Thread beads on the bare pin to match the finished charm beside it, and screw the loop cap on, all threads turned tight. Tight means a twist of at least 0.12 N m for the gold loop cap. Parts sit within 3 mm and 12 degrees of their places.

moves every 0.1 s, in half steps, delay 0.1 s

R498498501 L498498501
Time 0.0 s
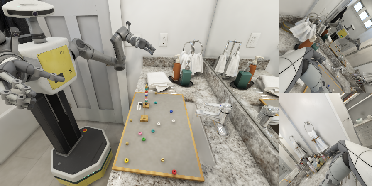C534 R432540324592538493496490401104t509490633i525612635m507613635r489613631e326530295 L503553463526519405412465468104t509510633i525388635m507387635r489387631e444610544

B505500500
B516500500
R500500500 B530500500
B540500500
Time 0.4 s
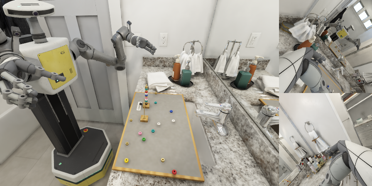C534 R436540323592538493496490401104t509490633i525612635m507613635r489613631e332530293 L507552462526519406412465468104t509510633i525388635m507387635r489387631e450610542

B542500500
B535500500
B521500500
hold
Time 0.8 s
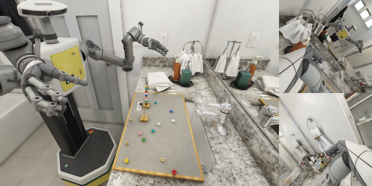C534 R454541319592539493496490401104t509490633i525612635m507613635r489613631e346531289 L524554458526520405412464468104t509510633i525388635m507387635r489387631e463610539

hold
hold
hold
R509502498
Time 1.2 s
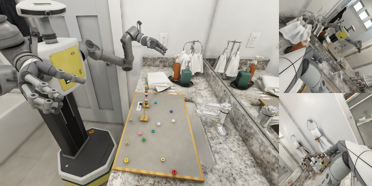C534 R451540319592538493496490401104t509490633i525612635m507613635r489613631e346530290 L522553458526519406412465468104t509510633i525388635m507387635r489387631e463610539

hold
hold
hold
hold
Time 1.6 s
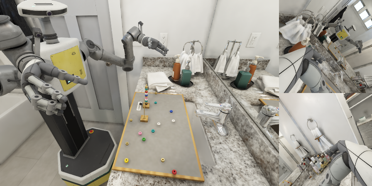C534 R452540319592538493496490401104t509490633i525612635m507613635r489613631e346530290 L522553458526519405412465468104t509510633i525388635m507387635r489387631e463610539

hold
hold
Ri499500500m500493500r500499500
Ri496500500m499472494r499479500
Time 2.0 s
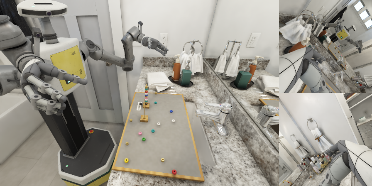C534 R452540319592538493496490401104t509490633i525612635m507611635r489613631e346530290 L523553458526519405412465468104t509510633i525388635m507387635r489387631e463610539

Ri493500500m499447474r499445485
Ri493500499m500447452r500438458
Rm501469459r501459445
Ri498502499m501491479r502487460
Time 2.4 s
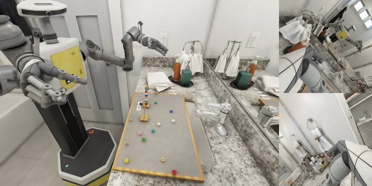C534 R452540319592538493496490401073t509490633i517608635m506549590r488544590e346530290 L522553458526519405412465468104t509510633i525388635m507387635r489387631e463610539

Rm501498492
Rm500499494r501500494
Rt501504501i499500500r500500498
R500502503t501507501i500496500m500500498
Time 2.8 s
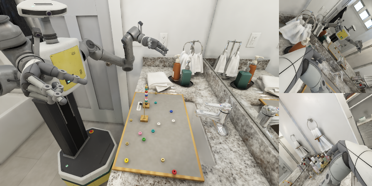C534 R452540319592538493496490401071t509491633i516609635m507547581r490543571e346530290 L522553458526519405412465468104t509510633i525388635m507387635r489387631e463610539

R503506503t501509500i500493500
R503504503t501510500i500491500
Rt502510500i500491500
Rt502510497i500490497
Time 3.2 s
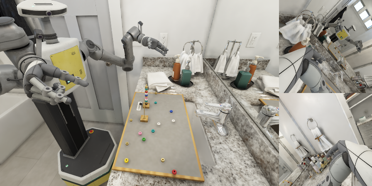C534 R453541319592538493496490401053t511504634i516598636m507547580r489543571e346527291 L522553458526519405412465468104t509510633i525388635m507387635r489387631e463610539

Rt502510493i500490493
Rt502510490i500491490
Rt502509491i500491491
R497496503t502509495i501491495
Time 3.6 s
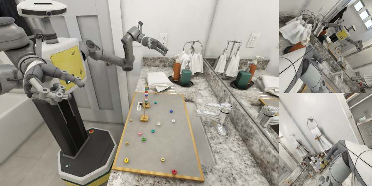C534 R453541319592538493496490401031t514518624i516583625m507547580r489543571e346527291 L522553458526519405412465468104t509510633i525388635m507387635r489387631e463610539

R495496504t501508498i501491498
Rt501506500i501490500
Ri501495500
Rt501503500i501495500
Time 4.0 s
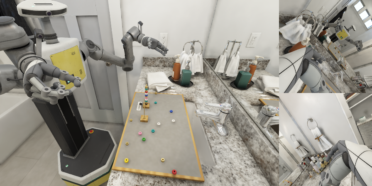C534 R452541320592538493496490401018t516525622i518572624m507547580r489543571e346527291 L522553458526519405412465468104t509510633i525388635m507387635r489387631e463610539

Rt501504500
Rt501504500i500497500
R498500501t501505500
R501504502500498503500t500502499i500497499m500500499
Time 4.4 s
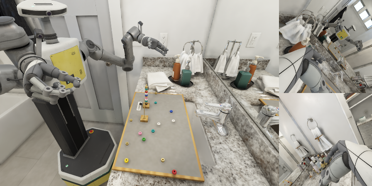C534 R452541320592538493496490401012t516530622i518569624m507547580r489543571e346526291 L522553458526519405412465468104t509510633i525388635m507387635r489387631e463610539

R506508500501496504500t500506498i501493497m500500497r500501497
R510514502501492507500t500501500i500499500m500500501r500501500e505516493
R515522502501490510500t500504500i500498500m500500499r500500499e509518492
R521528506502486511500t499499501i499503502m500500502r500499502e510516494
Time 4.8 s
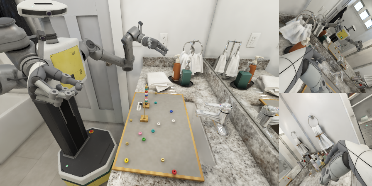C534 R455545320590543498502491400007t517534622i518566623m507547579r489544570e346529290 L522553458526519405412465468104t509510633i525388635m507387635r489387631e463610539

R525532510503484513500e512516492
R529536515503480516500r500500501e518522490
R533540519503478516500i500501500e522522489
R535544525502474517500e528524489
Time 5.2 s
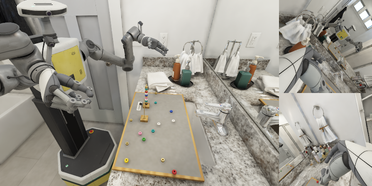C534 R461553323585552510516494401008t517533622i518569624m507547580r489543572e350532288 L522553458526519406412465468104t509510633i525388635m507387635r489387631e463610539

R539546532502470517500e532520491
R540546539502468517500e537518491
R541546544500466516500e540516491
R541546549499464514500e546512495
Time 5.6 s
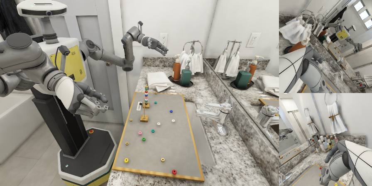C534 R470564331573562528538498407009t517533622i518569624m507547581r489543572e357536286 L522553458526520406412465468104t509510633i525388635m507387635r489387631e463610539

R539544554498464513500e550508496
R536542556496464511500e547502496
R533538556495464510500e551498501
R529536554495464510500e549496502
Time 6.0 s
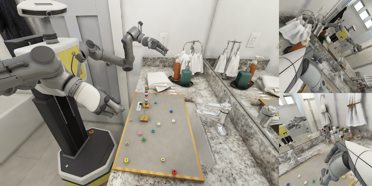C534 R478573343558568544560500420009t517533622i518569624m507547581r489543572e367537285 L523553458526520406412465468104t509510633i525388635m507387635r489387631e463610539

R524534551494466508500e546488504
R518530545492468507500e543486507
R516526539491472505500e542484508
R513524533490476504500e539480508
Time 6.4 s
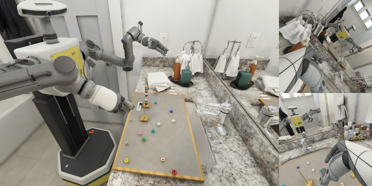C534 R482580353543574552577500436009t517533622i518569624m507547581r489543572e375534286 L522553458526519406412465468104t509510633i525388635m507387635r489387631e463610539

R511520528491478502500e532478509
R507516523491482502500e528482508
R505512517494486502500e522486507
R503510513496488501500e519488507
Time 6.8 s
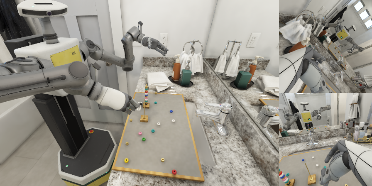C534 R484585357535578552585498447009t517533622i518569624m507547581r489543572e381530288 L523553458526519406412465468104t509510633i525388635m507387635r489387631e463610539

R502506509496492501500e514492504
R498502504497496500500e507494502
R497500503
hold
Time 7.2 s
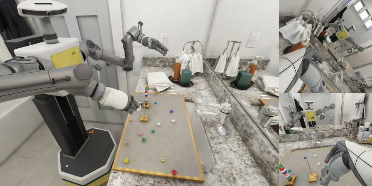C534 R484586359533579552587497450009t517533622i518569624m507547581r489543572e382528289 L523553458526519405412465468104t509510633i525388635m507387635r489387631e463610539

R498498501
hold
R500500503 L498496501
R499510514498508501500 L498486501
R500522527497518503500 L497470503
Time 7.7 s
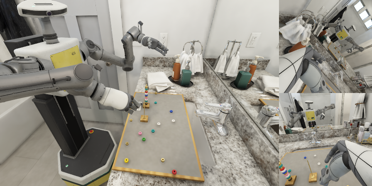C534 R484587359533579552586498448009t517533622i518569624m507547581r489543572e384528289 L522552458526519405412465468104t509510633i525388635m507387635r489387631e464609539

R500530540494534505500 L497444503
R503532546494546505500 L498422501
R504528553493554504500 L498408501
R503528558492556507500 L498406501
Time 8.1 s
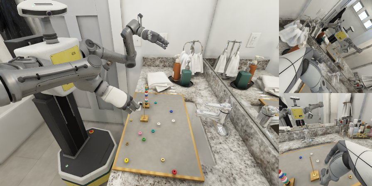C534 R486593367544582538567499426009t517533622i518569624m507547581r489543572e406531295 L523538458526520405412465468104t509510633i525388635m506387635r489387631e472597538

R503528567492556507500e671516601 L497404503
R501530574494554508500e662518621 L497406503
R502532581494554508500e651506645 L497406503
R504536587495556510500e632490663 L496406501
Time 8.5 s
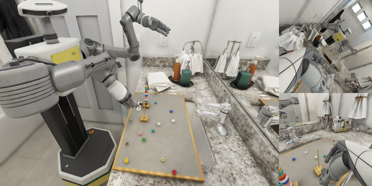C534 R487600381550585517534499406009t517533622i518569624m507547581r489543572e438534318 L523519458526520406412465468104t509510633i525388635m506387635r489387631e480580536

R507538593495556510500e610478677 L496404501
R508540594496554511500e585482676 L494406500e516412500
R510540590498554510500e561490664 L496406498e506406513
R509540583501552510500e541496650 L496408498e501414504
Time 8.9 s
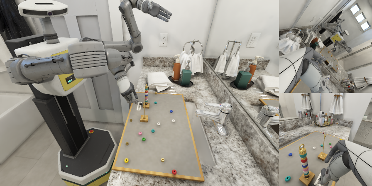C534 R489609399546589495495497400009t517533622i518569624m507547581r489543572e457530354 L523499459526520406412465468104t509510633i525388635m507387635r489387631e483560535

R509536564501540507500e524500615 L496426498
R508530546501526504500e512502580 L496450495
R506518522503512503500e506506543 L496474495
R501506507 L496490495
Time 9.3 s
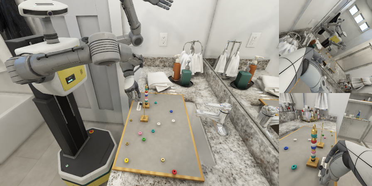C534 R491615409540590485473496404009t517533622i518569624m507547581r489543572e461530372 L523488459526520405412465468104t509510633i525388635m507387635r489387631e484550534

hold
R496498498
hold
hold
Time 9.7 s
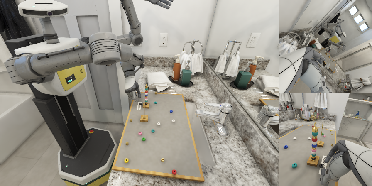C534 R491615409540590486474497404009t517533622i518569624m507547581r489543572e461530372 L523488459526519405412465468104t509510633i525388635m507387635r489387631e484550534

R497498497 L496496498
R499500496 L495496497
R499500496 L493496495
hold
L496498498
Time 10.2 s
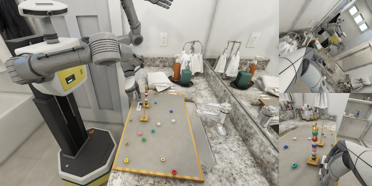C534 R491616409540591486474497404009t517533622i518569624m507547581r489543572e461531372 L522488458526519405412465468104t509510633i525388635m507387635r489387631e484550534

hold
R500500494
R505504488e498494501
R510510481500500497500e498492501
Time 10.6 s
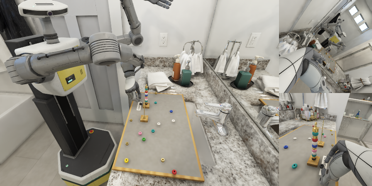C534 R492616408540591486474497404009t517533622i518569624m507547581r489543572e460530372 L522488459526519405412465468104t509510633i525388635m507387635r489387631e484550534

R510514481e500498503
R507518486e501504504
R502522493
R499520498t500503500i500497500
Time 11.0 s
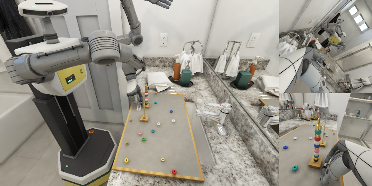C534 R494620405541590486474497404009t517533622i518569624m507547581r489543572e460530372 L522488458526519405412465468104t509510633i525388635m507387635r489387631e484550534

R496514498t501505500i501495500
R496508498i501495500
Rt501505500i501495500
Rt500501500i500498499m500500499
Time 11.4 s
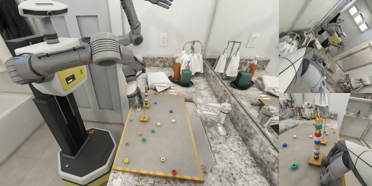C534 R494622405541590486473497404003t517537622i519565624m507547581r489543572e461531372 L522488459526519405412465468104t509510633i525388635m507387635r489387631e484550534

Rt500503499i500496498m500500497r500500497
Rm500500496
Rt500504499i500496498r500500497
Rm500500497r500500497
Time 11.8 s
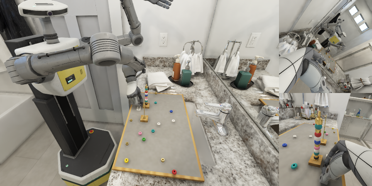C534 R494622405541590486474498404003t517537622i519564623m507547577r489543568e461531372 L522488459526519405412465468104t509510633i525388635m507387635r489387631e484550534

R497494497m500500497r500500497
R496480493
R494458481500494500500i500497499m500501497r500501498
R490434464500484500500t500503499m500501498
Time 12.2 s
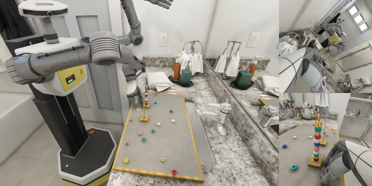C534 R494618404541590487475497403003t517537622i519564623m507547573r489544565e460528370 L523488459526519405412465468104t509510633i525388635m507387635r489387631e484550534

R482418449500472500500
R479414439500466500500m500500501
R478416429500462500500t500503499r500500501
R480422419498458501500
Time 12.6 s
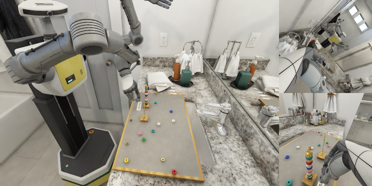C534 R490602392544590497498498400003t517537622i519564624m507548573r489544565e450511353 L522488458526519405412465468104t509510633i525388635m507387635r489387631e484550534

R489430414498456501500t500504499
R504440417500458500500t500504499i501496499r500500499
R516452430500464500500t500504499m500500499e421474407
R522466452500476500500t500504499r500501499
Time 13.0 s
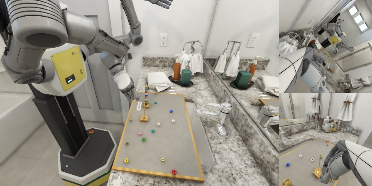C534 R491589376542590510528498404003t517537622i519564624m507548573r489544564e432502330 L522488458526519405412465468104t509510633i525388635m507387635r489387631e484550534

R519478476499488498500t500504499
R509492489499496498500t500503499
R502498499t500503499i500497499
Rt500503499m500500501r500499501
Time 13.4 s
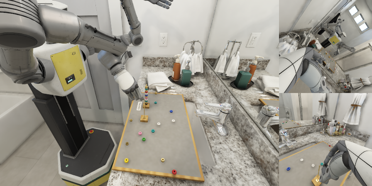C534 R493587373541590512534497406003t517537622i519564624m507548572r489545564e428501326 L522488459526519405412465468104t509510633i525388635m507387635r489387631e484550534

Rt500503499
Rt500503499
R499498498
R508498501
R520500501
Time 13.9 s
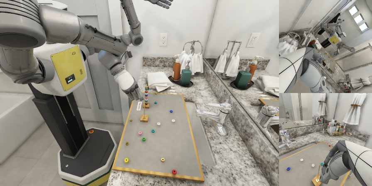C534 R494587373542590512533497406003t517537622i518565624m507548573r489544565e428501326 L522488458526519405412465468104t509510633i525388635m507387635r489387631e484550534

R521502503
R518502503
R510502502
R503502500
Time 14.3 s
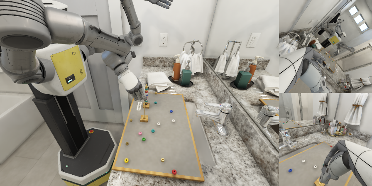C534 R498587374541590512533497406003t517537622i518565624m507548573r489544565e430503328 L522488458526519405412465468104t509510633i525388635m507387635r489387631e484550534

R499506498
R496512498
R496528498
R499546498
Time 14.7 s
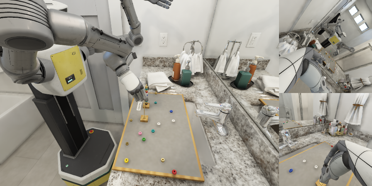C534 R498589374542590512534497406003t517537622i518565624m507548573r489544565e432504328 L522488458526519405412465468104t509510633i525388635m507387635r489387631e484550534

R499564498
R497576500e535542509
R497580500e537546515
R497580500
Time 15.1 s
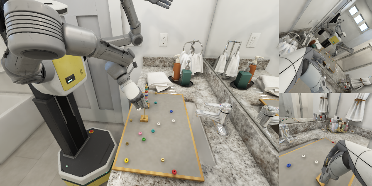C534 R499604374542590512534497406003t517537622i518565624m507548573r489544565e438512330 L522488458526519405412465468104t509510633i525388635m507387635r489387631e484550534

R496568498500500500500
R496552498t500502500
R496530498t500501500i500499500
Rt500500499i500501500
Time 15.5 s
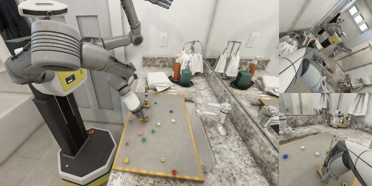C534 R498617374541590512534497406003t517537622i518565624m507548573r489544565e443520331 L522488458526519405412465468104t509510633i525388635m507387635r489387631e484550534

R499500498t500499500
Rt500499500i500501500
Rt500499500i500501500
Rt500497500i500503500
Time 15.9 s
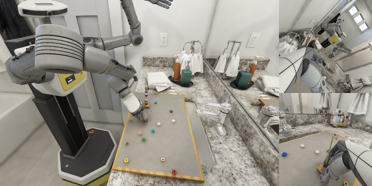C534 R499618374541590512534497406005t517536622i518566624m507548573r489544565e443520331 L522488459526519405412465468104t509510633i525388635m507387635r489387631e484550534

Rm500500501r500500501
Rm500499504r500499503
R489496496i500501499m500499505r500499505
R472492492500498500500m500500505
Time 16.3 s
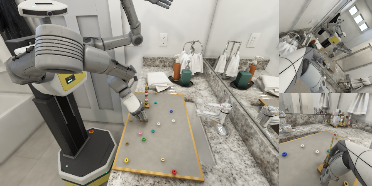C534 R498618374541590512534497406009t517533622i518569624m507547576r489544567e443520331 L522488458526519405412465468104t509510633i525388635m507387635r489387631e484550534

R451490487500492500500r500500503
R432490486501480502500
R422490486500474503500
R424492492498472501500e464478468
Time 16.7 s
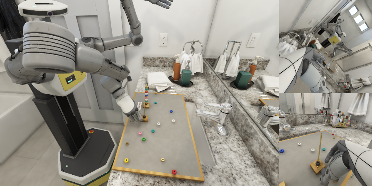C534 R488616372540590516542498409009t517533622i518569623m507547579r489543571e436517324 L522488459526519405412465468104t509510633i525388635m507387635r489387631e484550534

R439496500498478501500
R460502506500486503500i500499500
R477506504500492503500
R489504502
